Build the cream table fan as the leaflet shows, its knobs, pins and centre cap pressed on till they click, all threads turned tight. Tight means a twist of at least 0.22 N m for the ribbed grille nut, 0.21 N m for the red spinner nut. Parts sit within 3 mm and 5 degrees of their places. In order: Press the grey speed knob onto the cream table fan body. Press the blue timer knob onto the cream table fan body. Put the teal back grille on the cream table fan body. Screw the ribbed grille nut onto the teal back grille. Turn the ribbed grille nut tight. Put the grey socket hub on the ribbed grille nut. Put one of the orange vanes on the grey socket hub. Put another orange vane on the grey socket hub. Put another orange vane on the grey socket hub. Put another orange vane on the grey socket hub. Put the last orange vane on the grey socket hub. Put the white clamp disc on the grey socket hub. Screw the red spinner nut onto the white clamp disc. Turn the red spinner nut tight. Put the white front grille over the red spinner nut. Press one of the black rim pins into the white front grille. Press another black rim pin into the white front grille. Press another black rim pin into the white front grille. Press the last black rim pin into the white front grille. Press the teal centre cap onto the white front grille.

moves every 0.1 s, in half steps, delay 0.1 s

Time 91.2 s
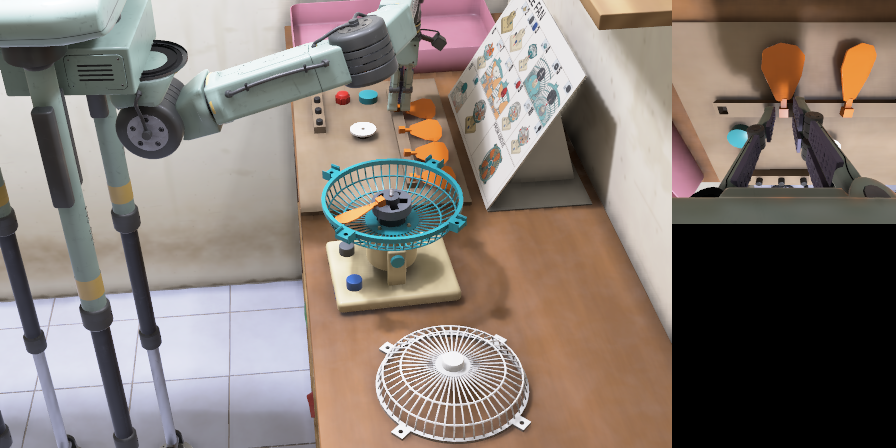C537 R524760707493600499507500400022e507690620

R500504500
hold
R500500500500498500478
hold
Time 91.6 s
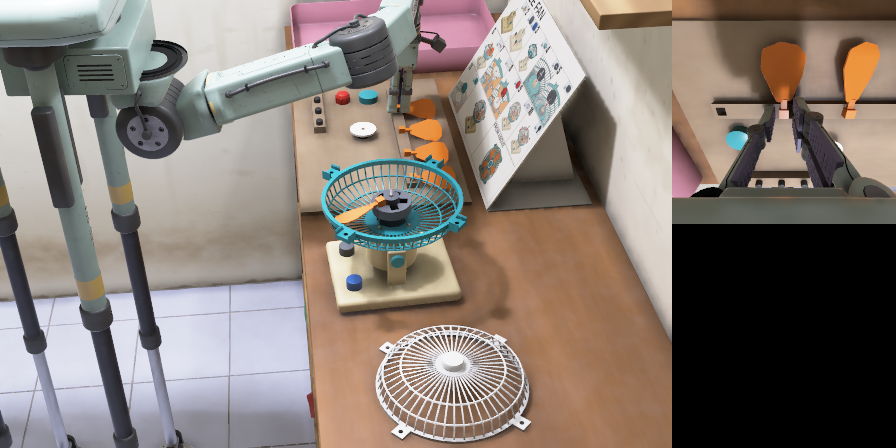C537 R524761707493600499508500400021e507690620

hold
hold
hold
hold
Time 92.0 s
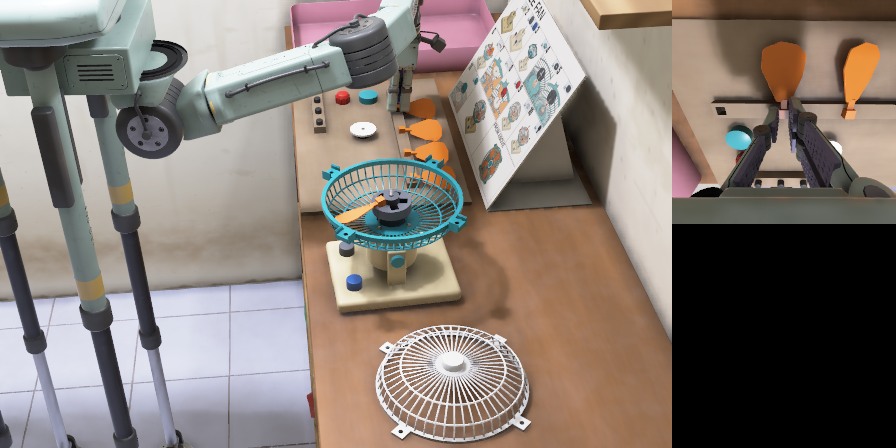C537 R524761707493600499508500400011e507690620

hold
hold
hold
hold
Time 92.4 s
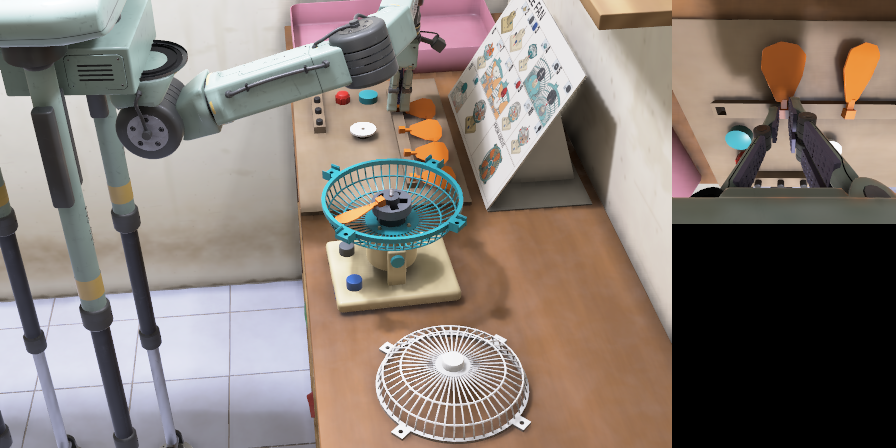C537 R524761707493600499508500400011e507690620

R500486500
R500472498
R498462484500492500500
R498458466500482500500
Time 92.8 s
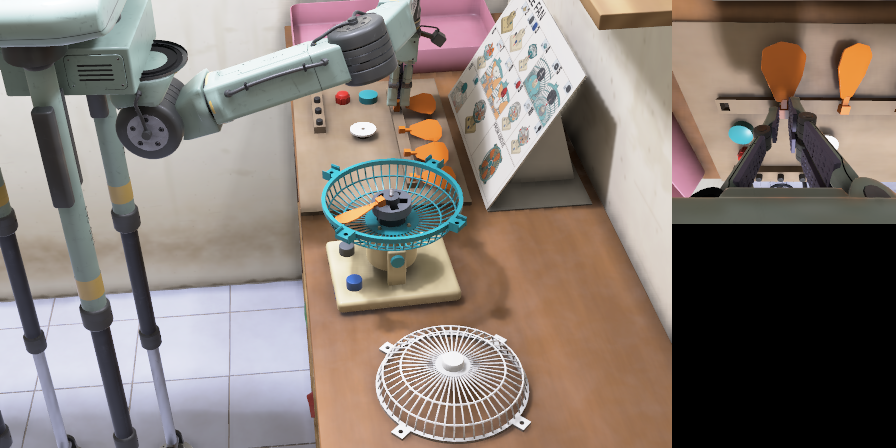C537 R524756706494600499510500401011e506687619

R496448436500466500500
R492440412500452500500e492496416
R490438394500444498500e490508402
R492444388500440500500
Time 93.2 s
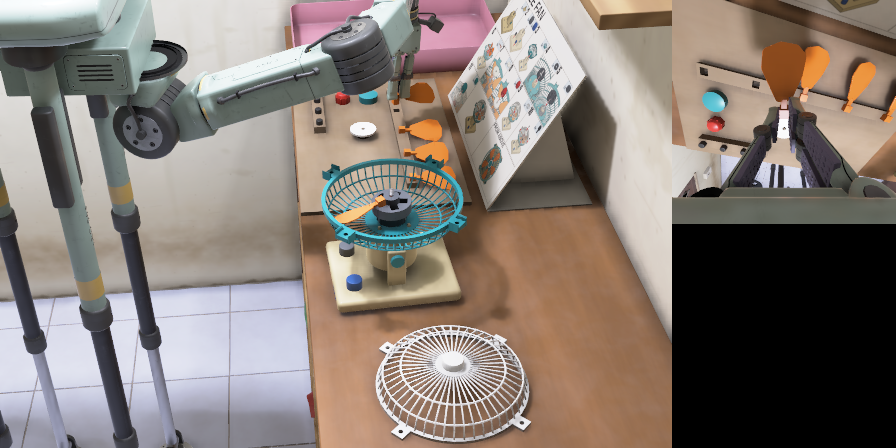C537 R523743688496600498541500409011e504685601

R490446382500438500500
R488450382498438500500
R490454380498436500500
R490458380500434500500e448500402
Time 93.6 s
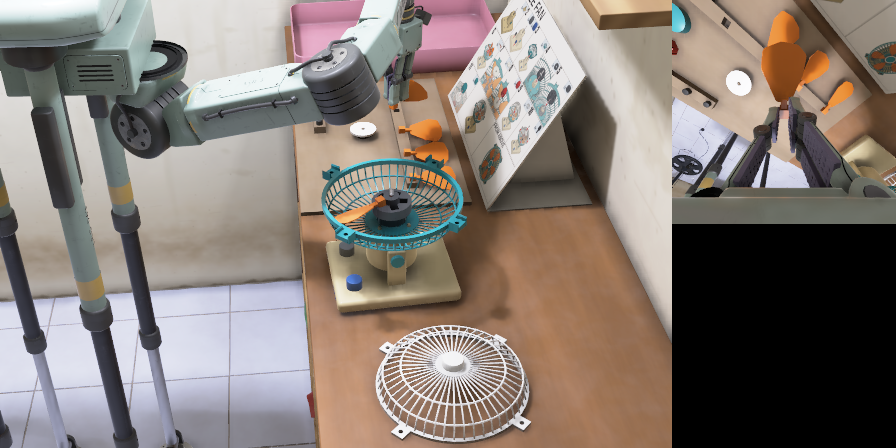C537 R520732663498600497578500438011e496684579

R490460378500434500500
R490462378500434502500
R490466378500434502500e430506414
R490468376500434502500e412484416
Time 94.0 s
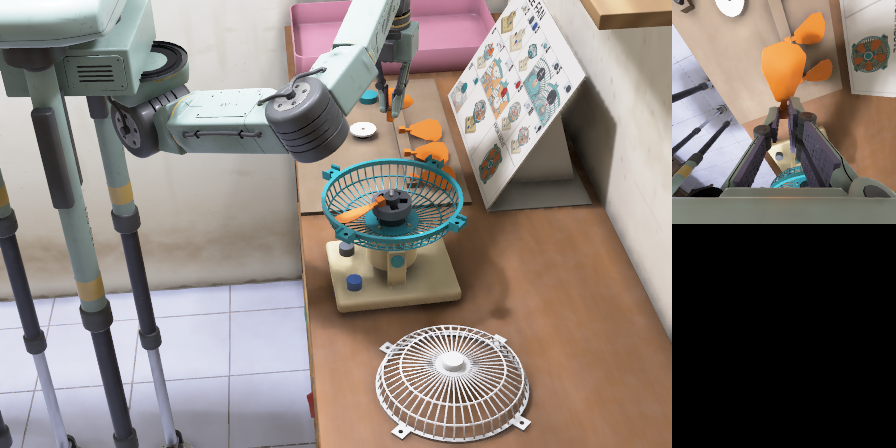C537 R518724636500600498599500483011e481686558

R488470376500434502500e404480424
R488474378502434502500e406492434
R490480372502430502500e402496440
R490486376500432500500e408498452
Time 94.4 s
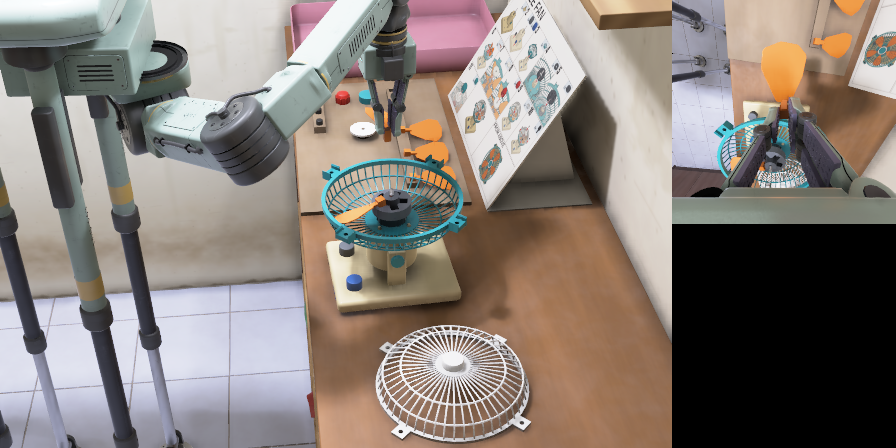C537 R515718609500600499594500533011e460684543

R490498380500436500500e408496460
R490510392500442502500e414492470
R492520420500456502500e442502480
R496524452500472500500
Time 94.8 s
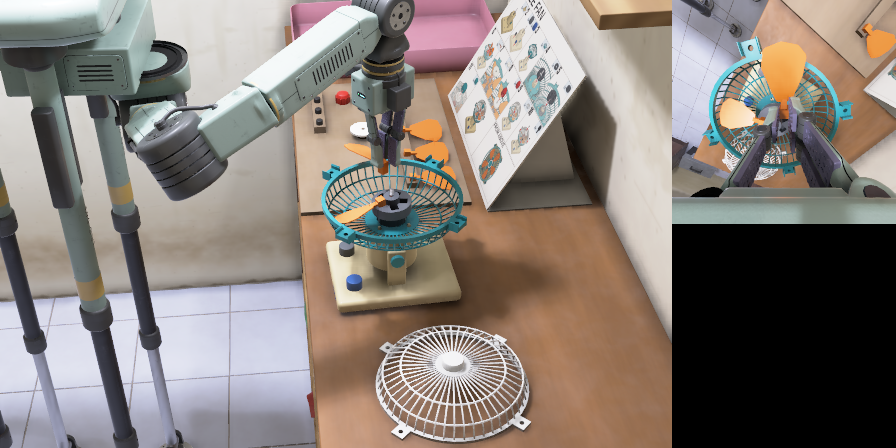C537 R513720586500600500572500569011e442684536

R500516480498486500500
R500506492
hold
hold
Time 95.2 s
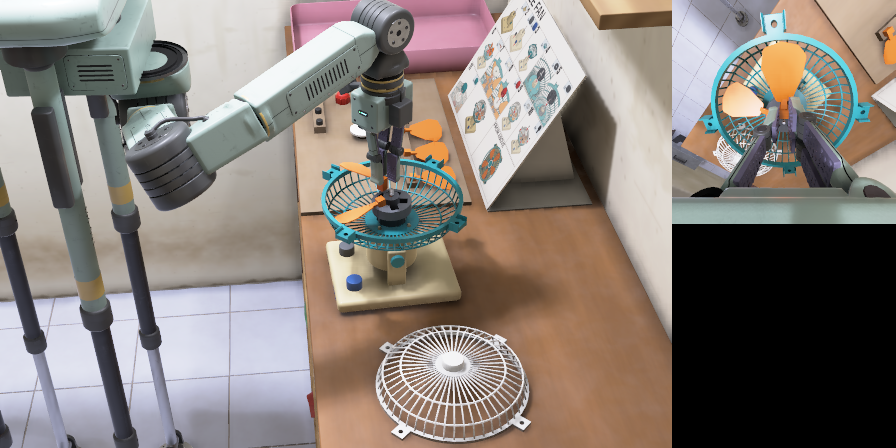C537 R513722583500600499568501573011e441686535

hold
R500506502
R500512502
R502514500
R502512498
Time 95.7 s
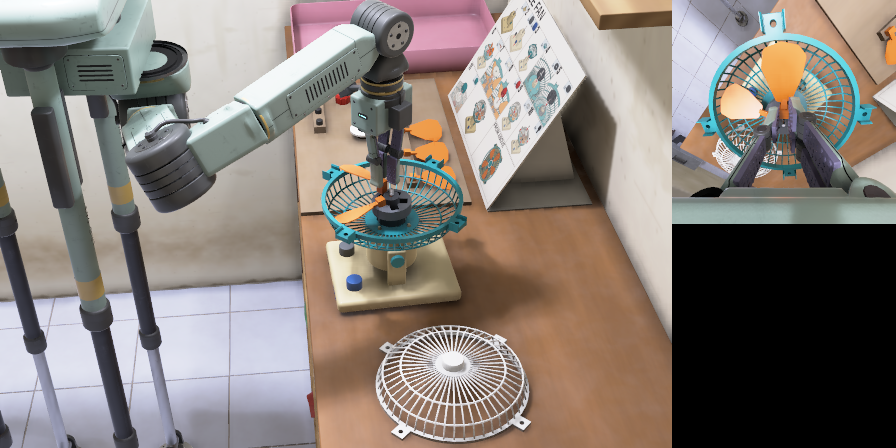C537 R513724583500600499568501573011e441687534

R500510500
R500510500
R500510500
R500508500
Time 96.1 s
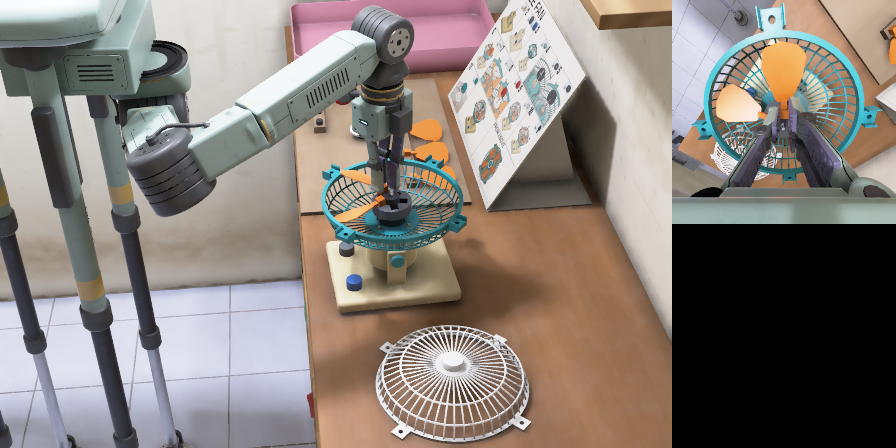C537 R513726583500600499568501573011e441689534

R500504500
hold
hold
R500500500500500498510
R500500500500500498507
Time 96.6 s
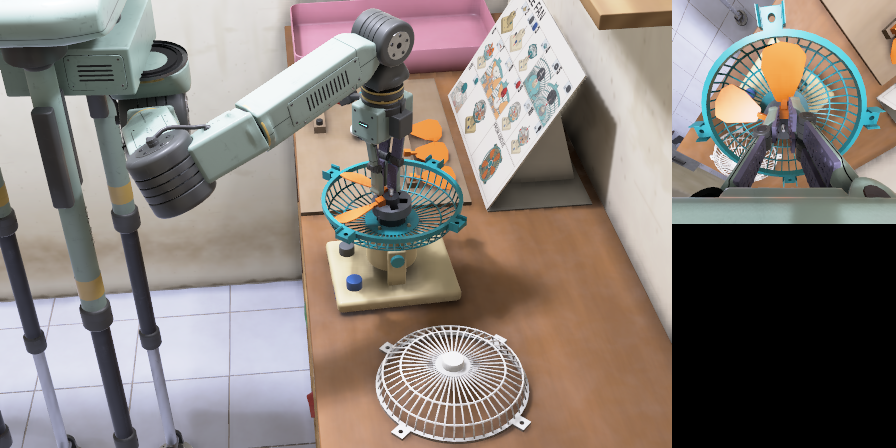C537 R513727583500600499568501573011e441689534

hold
hold
hold
hold
R500480506500504500500
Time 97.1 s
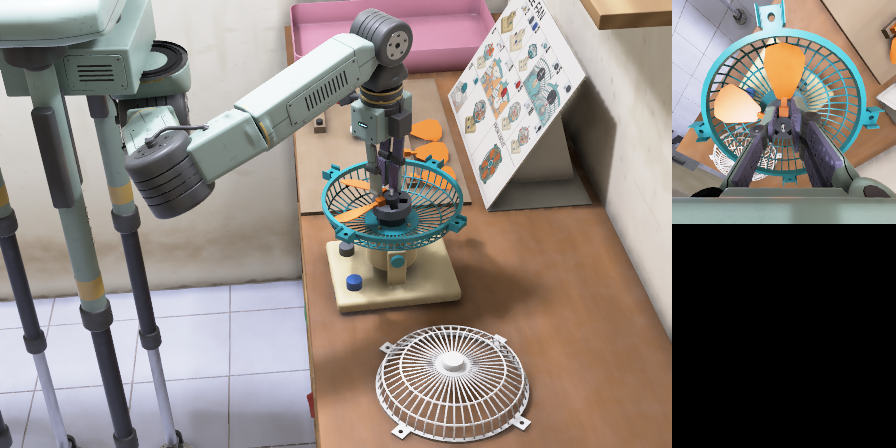C537 R513727583501600499568500573018e441689534

R502464518500512500504
R506464548500530500500
R510476578500550500500
R514492602498566500500
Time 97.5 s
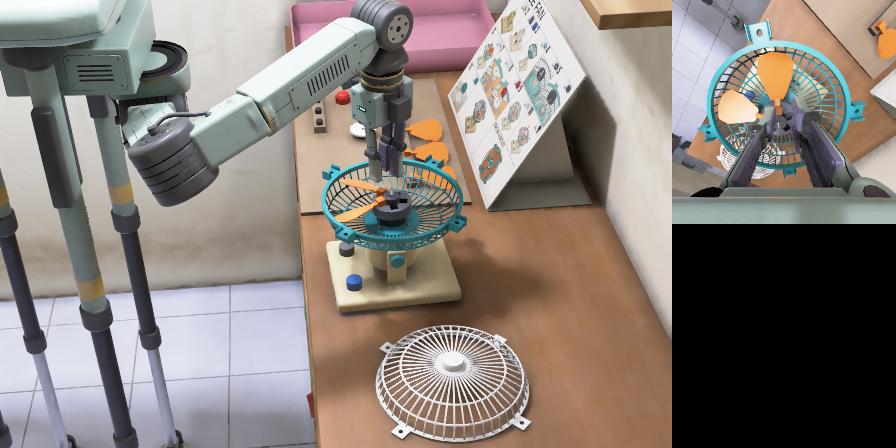C537 R514720590501600499579500561022e446681538

R514508614498574500500e570464546
R514522620498578498500e590496544
R516530618498578498500e596508550
R516534618500578500500e596512558
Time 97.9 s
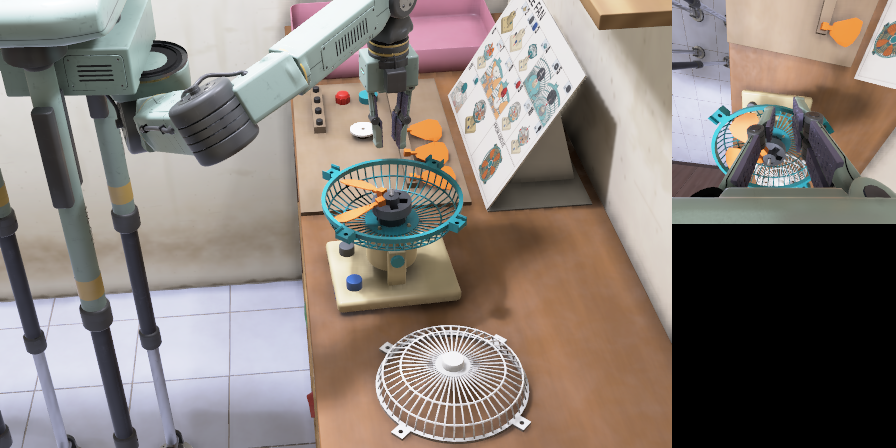C537 R517723615500600497599500510022e464676549

R514538618500578500500e594514566
R514542614498576500500e590522568
R514544614498576500500e582516578
R514548614500576500500e578526580
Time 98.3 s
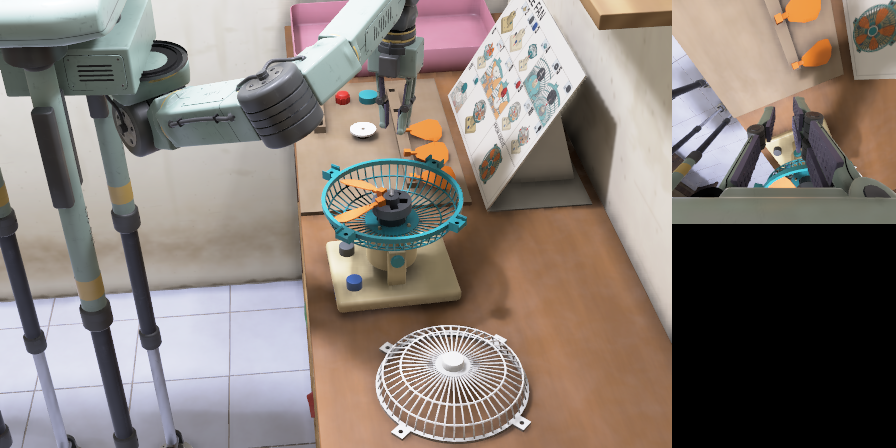C537 R520731641497600496589501454022e484679565

R514552614500574498500e572528586
R514556612500574500500
R514558608500572500500
R514558604500568500500
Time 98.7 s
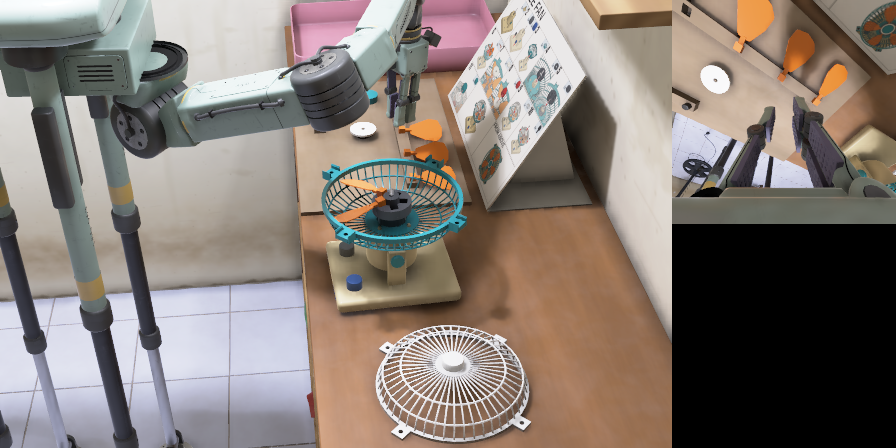C537 R523743665494600497551500414022e498683585

R514556596500562500500
R512548574502550500500
R508534548502534498500
R504518522502518498500
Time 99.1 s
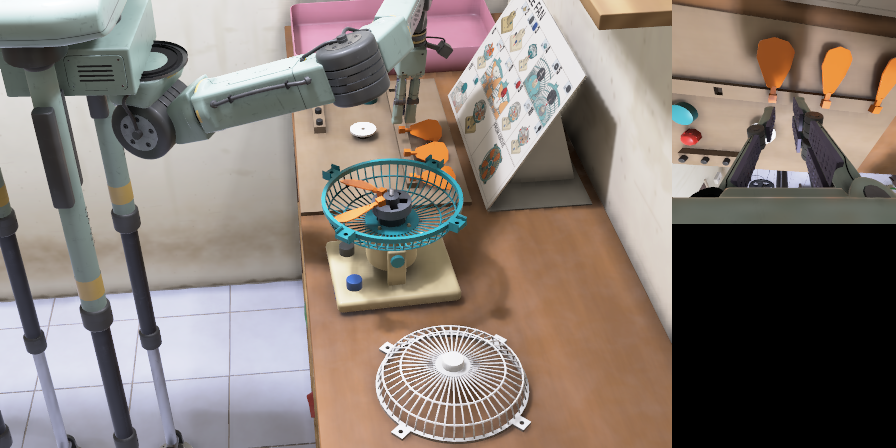C537 R526754684493600498512499401022e503685600

R502506508
hold
hold
R500510498
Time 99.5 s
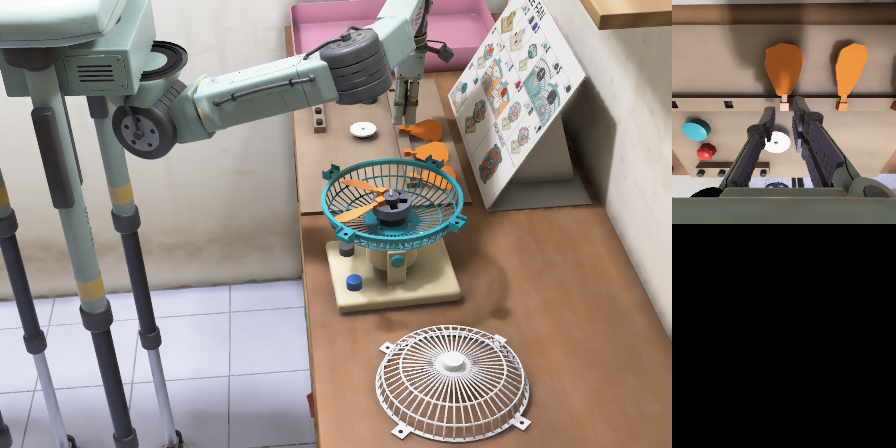C537 R526755686493600499507500400022e503686600

R502518498
R502522500
R500520500
R498514500
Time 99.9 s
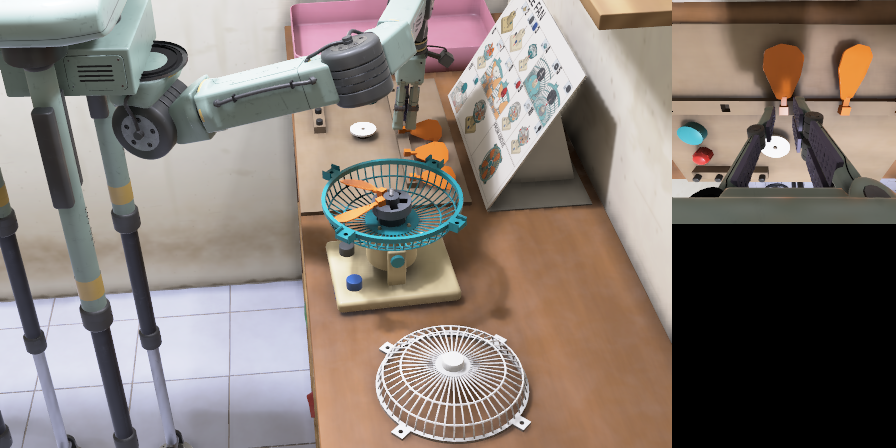C537 R526759686493600500507500400022e504688600

R498508500
R500504500
hold
hold
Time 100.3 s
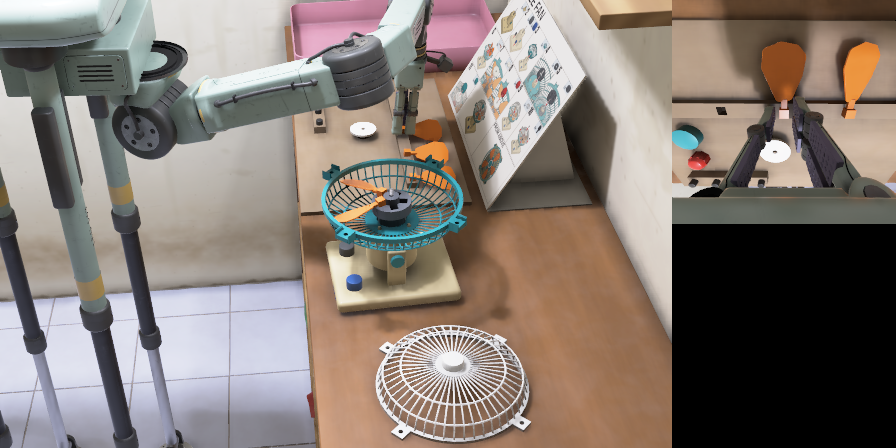C537 R526761686493600500507500400022e504688600

R500500500500500500478
hold
hold
hold
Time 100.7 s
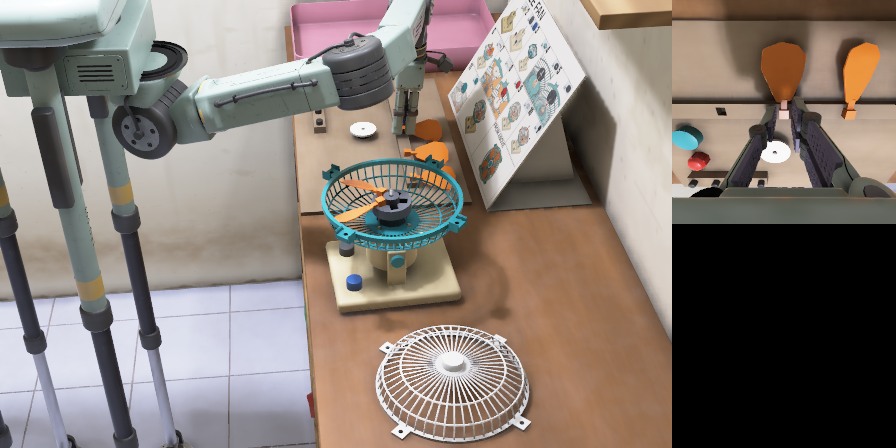C537 R526761686493600500507500400012e504688600

hold
hold
hold
hold
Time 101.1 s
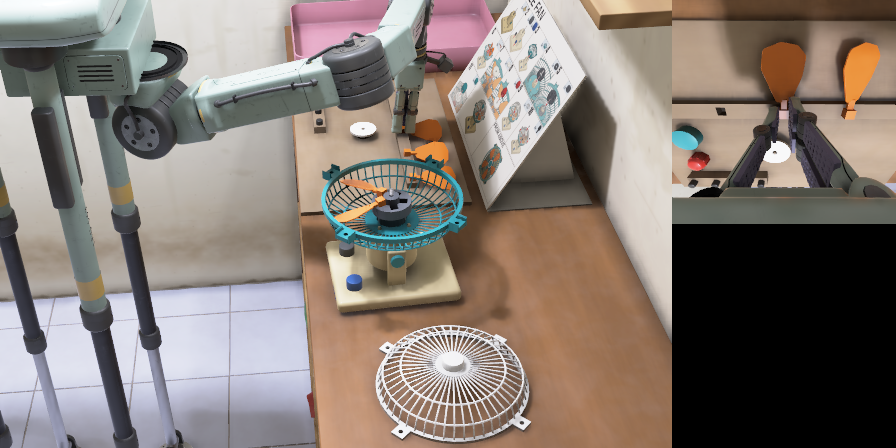C537 R526761686493600500507500400011e504688600

hold
hold
R500486500
R500472498
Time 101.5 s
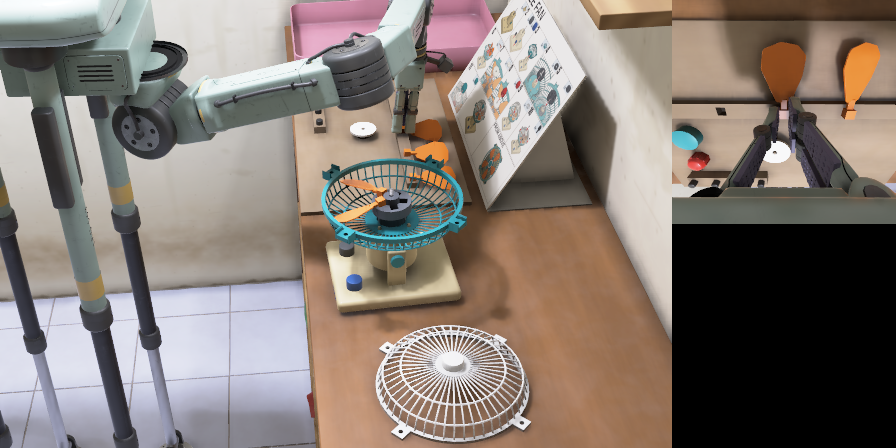C537 R526760686493600500507500400011e504688600

R498464484500506500500
R498458464500514500500e490498462
R496446440500522500500e484502438
R494434418500530500500e470488422
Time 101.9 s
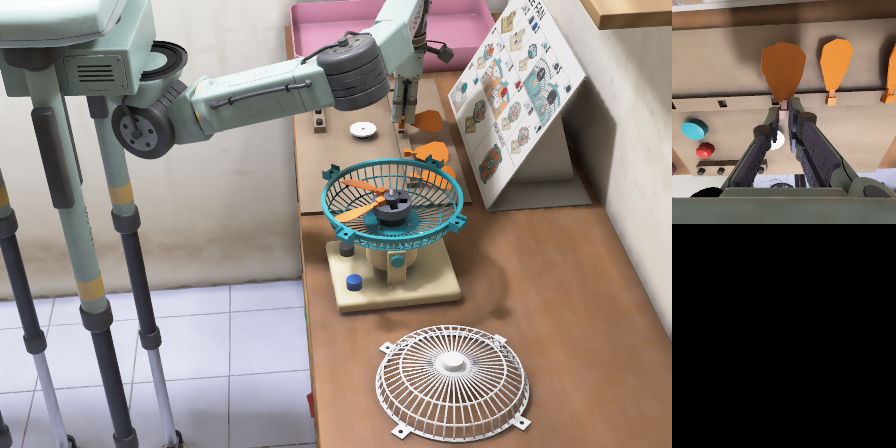C537 R525750678494600501498500400011e501686592

R492426406500536498500e464490414
R492424400498538500500e456486414
R492428398498538500500e444472420
R492430396498540500500e434464424
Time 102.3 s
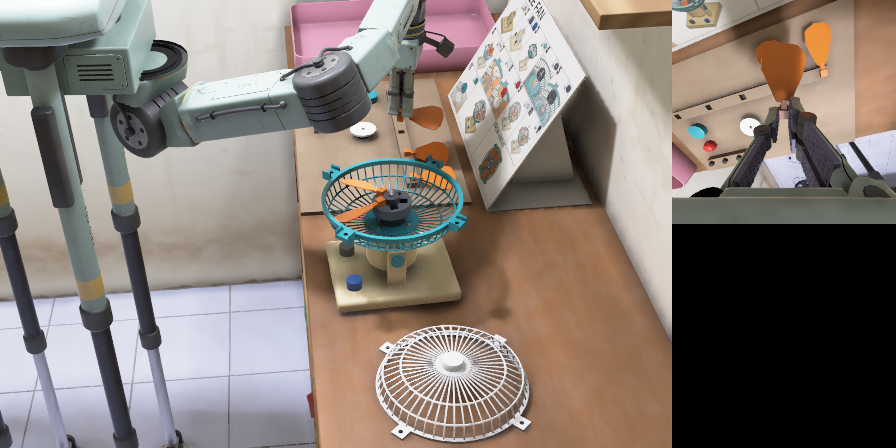C537 R524734657496600502470501405011e491682573

R492434396498540500500e432466432
R492438394498540500500e428470436
R492440390498542500500e422472438
R492444390498544500500e422476444
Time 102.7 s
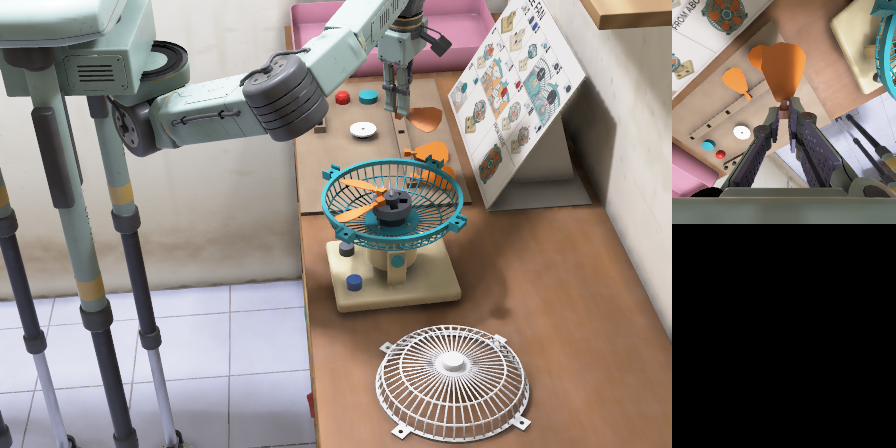C537 R522720634498600503443501418011e475675558

R492448384498546500500
R492454382498544500500
R492466382496544500500
R492476382496546500500
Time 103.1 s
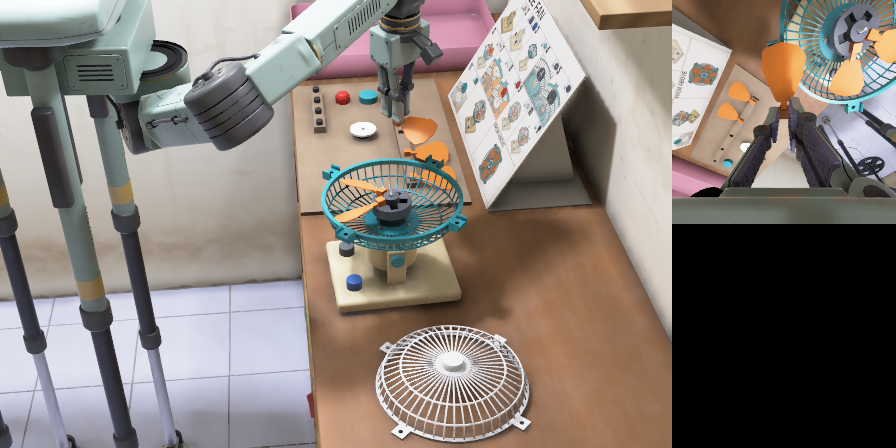C537 R520710609499600502419501442011e456672547

R490494380496546500500
R490512382498546500500e438526462
R492536398498540500500e454540464
R496554416498532500500
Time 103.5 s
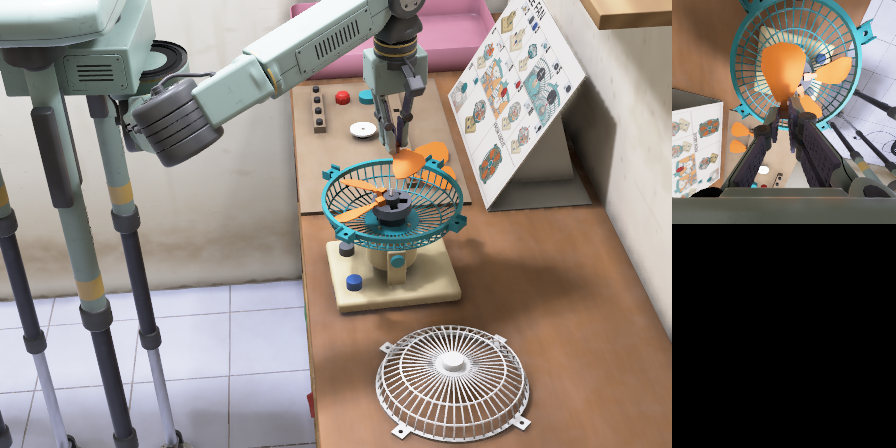C537 R518712584500600502404501472011e442676539

R496556442496522500500
R498542468498512500500
R500524486
R500508496
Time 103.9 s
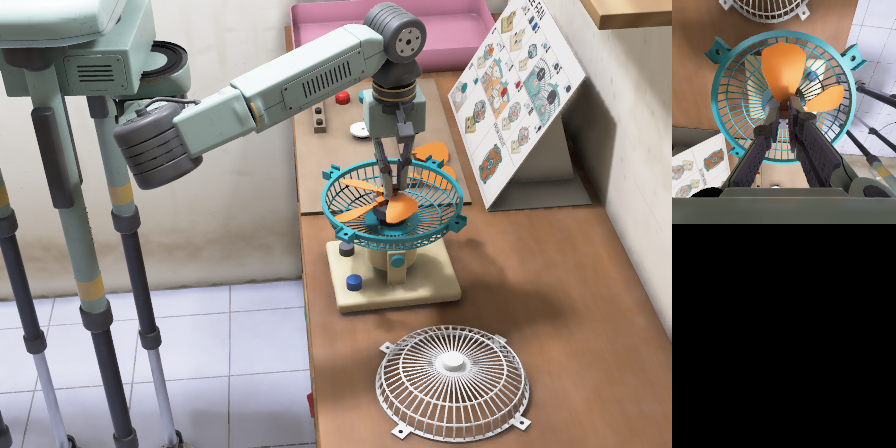C537 R517722575500600500401500483011e437680536

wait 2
R500500500
hold
R500506500
R502510500
R502512500
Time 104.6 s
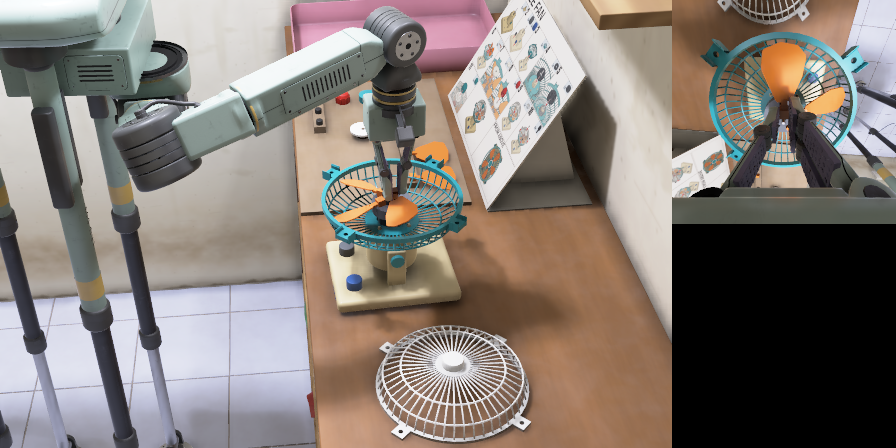C537 R517723575500600500401500483011e437681536

R500512502
R500512502
R500510500
R500510500
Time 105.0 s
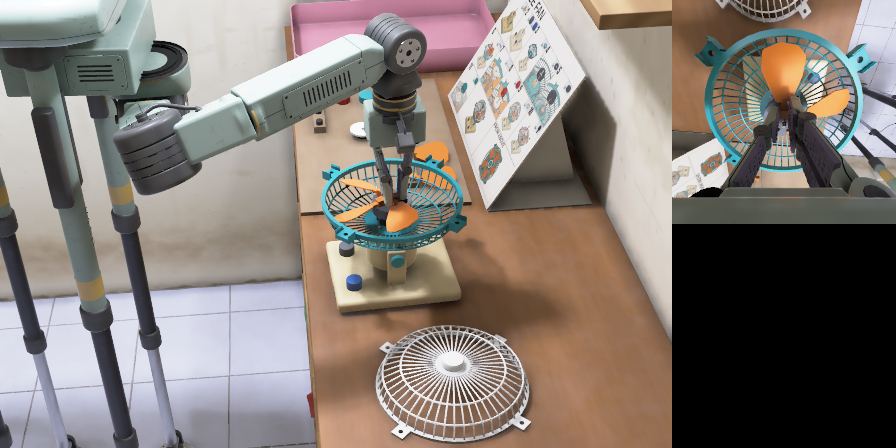C537 R517725575500600500401500483011e437682535

R500508500
R500506500
hold
hold
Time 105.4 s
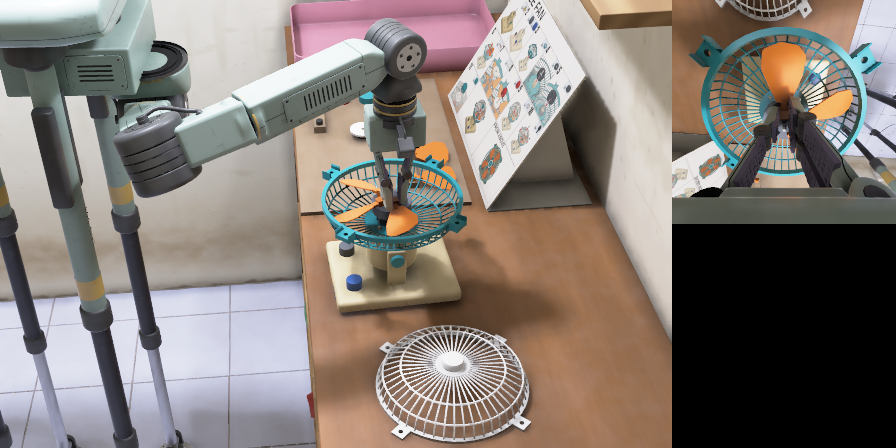C537 R517727575500600500401500483011e437682535

hold
R500500500500500500510
R500500500500500500507
hold
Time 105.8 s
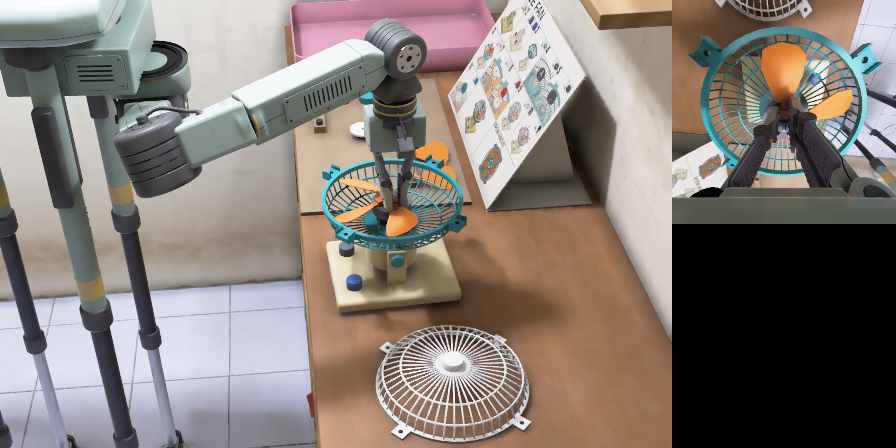C537 R517727575500600500401500483015e437682535

hold
hold
hold
R502478510500496500500
R504456526500488500504
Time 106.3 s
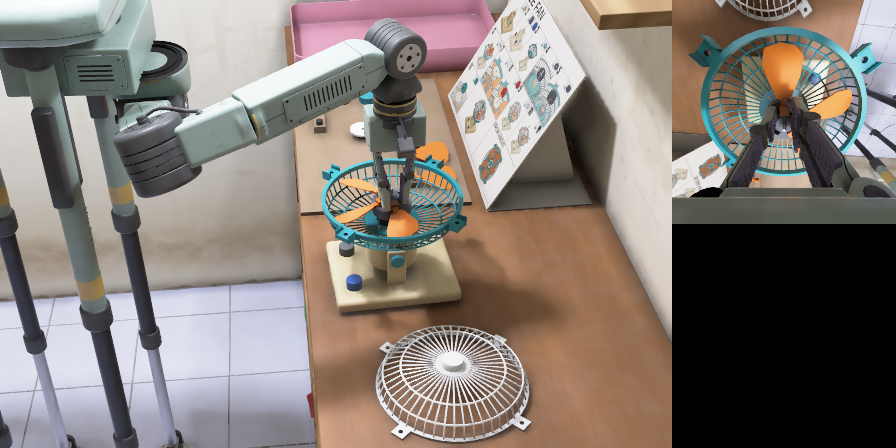C537 R517726575500600500401500483018e438681536

R506448556500474500500
R508456582502462500500
R512476606502450502500e570494526
R514500620502444502500e586506530
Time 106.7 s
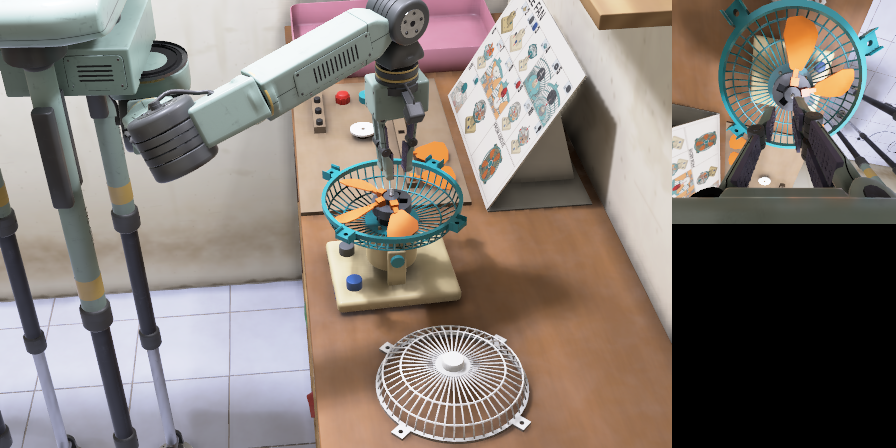C537 R519716589500600501408500461022e449677541

R514520624502442502500
R514532624504442502500
R514544622504442502500
R514554618502444502500
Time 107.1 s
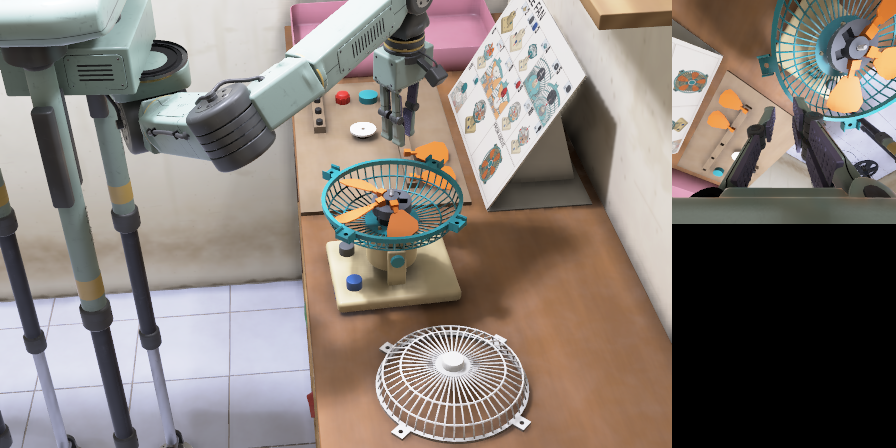C537 R522721616497600502434500425022e468680550

R512562616502446502500
R512566610504448502500
R512570604504450502500e576546562
R512576600502452500500e572548568
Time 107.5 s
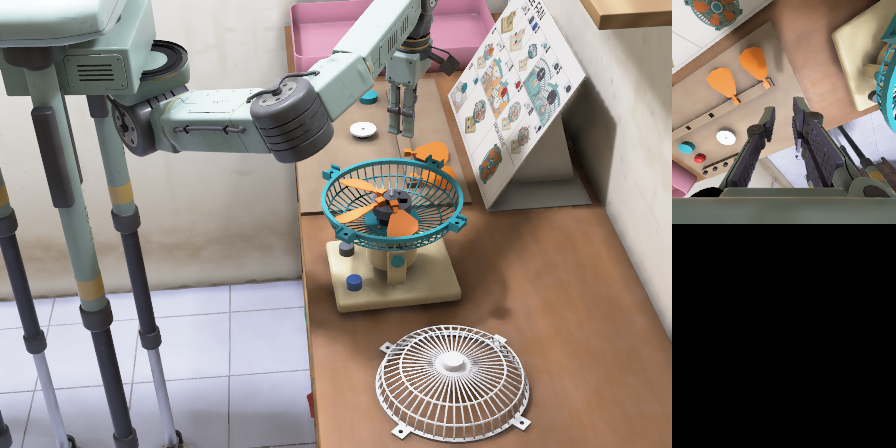C537 R525735641494600501469499405022e487688564

R510578594502456500500
R510576584502460500500
R508562562502470500500
R506544540502482500500
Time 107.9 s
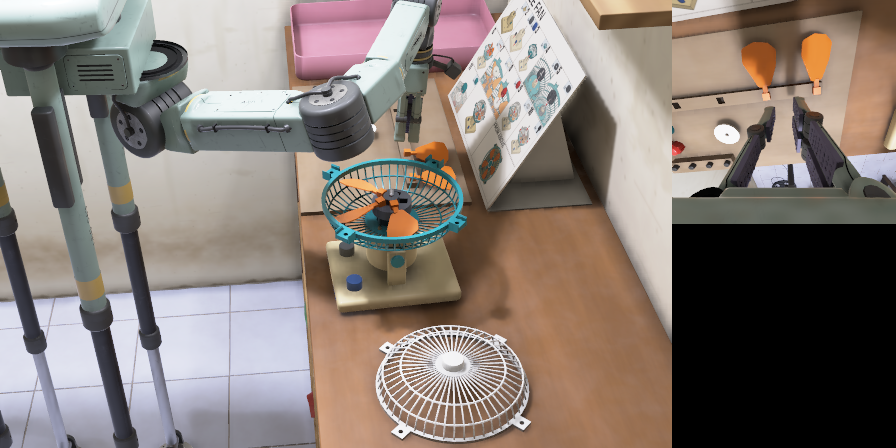C537 R527751661493600499502500400022e499696578

R504522518500492500500
hold
hold
hold
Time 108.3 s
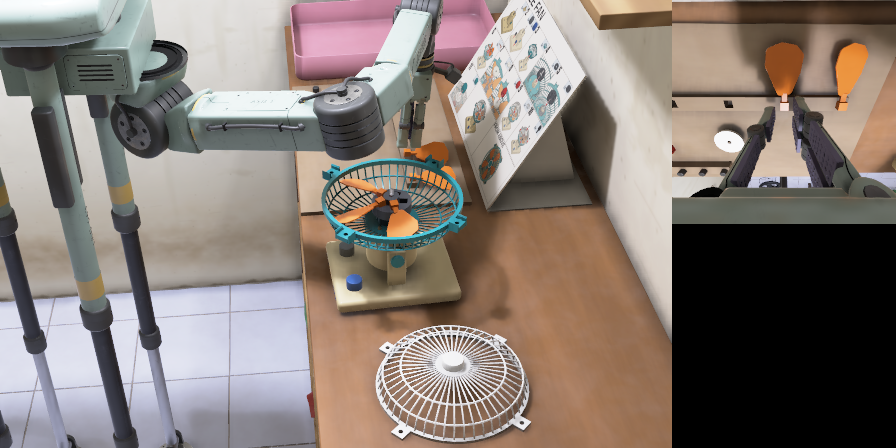C537 R527755665493600499507500400022e500698580

hold
R502510500
R502520500
R500522500
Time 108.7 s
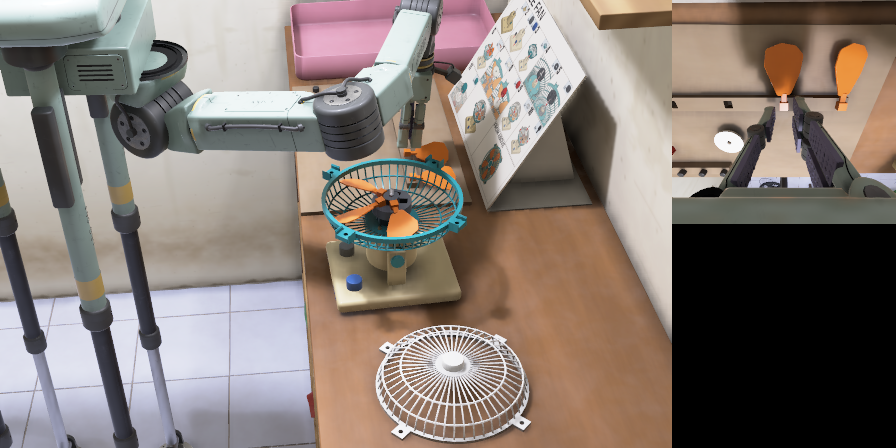C537 R528757665493600499507500400022e501699580

R498520500
R500514500
R500510500
hold
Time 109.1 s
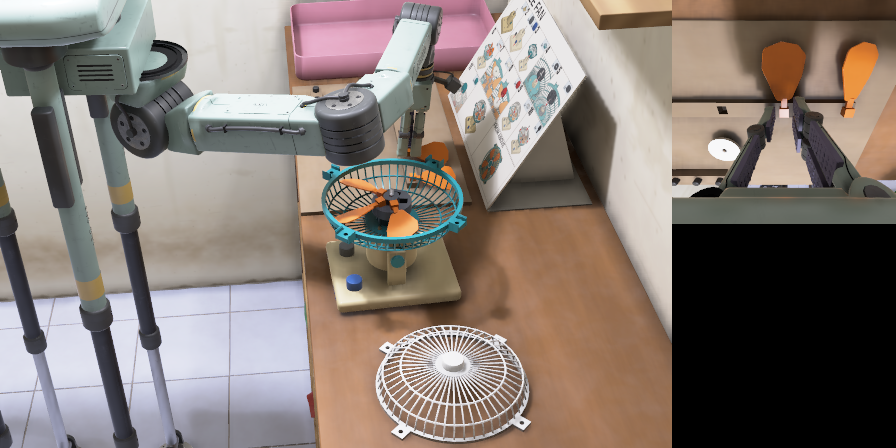C537 R528760665493600499507500400022e501700580

hold
R500500500500500498478
hold
hold
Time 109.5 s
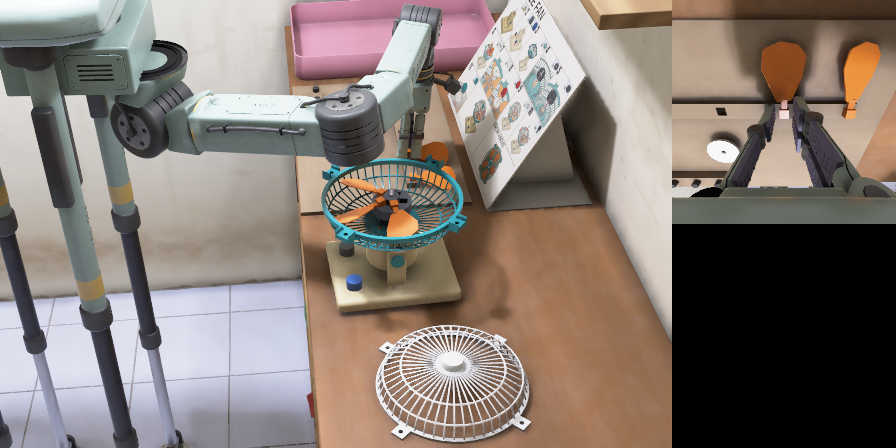C537 R527761665493600499507500400020e501700580

hold
hold
hold
hold
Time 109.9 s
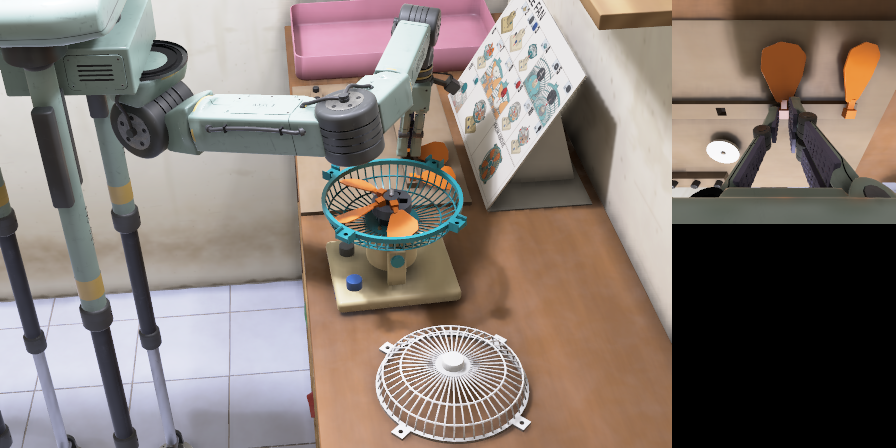C537 R528761665494600499507500400011e501700580

hold
hold
hold
R500486500
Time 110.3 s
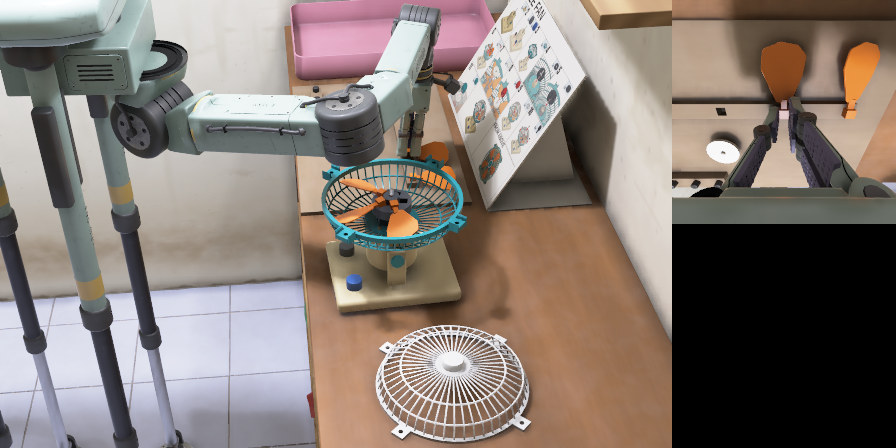C537 R528761665493600499507500400011e501700580

R500472496500498500500
R498462480500492500500
R496456460500486500500
R494440438502476500500
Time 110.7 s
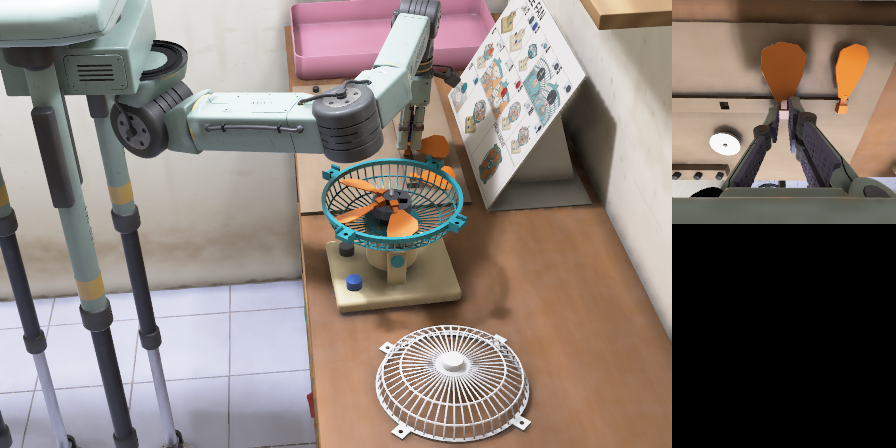C537 R527755662494600499511500401011e498697577

R492426418500470498500
R490418408500466498500e452480436
R490416404500462500500e440466434
R490420402500462500500e432452440
